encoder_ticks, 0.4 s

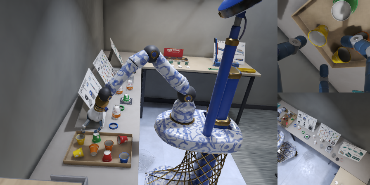R joints -2 39 23 97 136 -30 114, 621 155 120, 39 0 -92, -45 87 -19, 65, tips 0 -41 146, 35 20 147, -35 21 146. Torso joints 545. Base. Camera 359 1110 877, -1 -89 -46, -100 -3 7
2026,2492,2306,3157,3590,1703,3345,65,0,-41,146,35,20,147,-35,21,146,545,0,0,2048

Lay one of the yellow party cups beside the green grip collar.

2009,2539,2282,3131,3568,1725,3362,65,0,-41,146,35,20,147,-35,21,146,545,0,0,2048
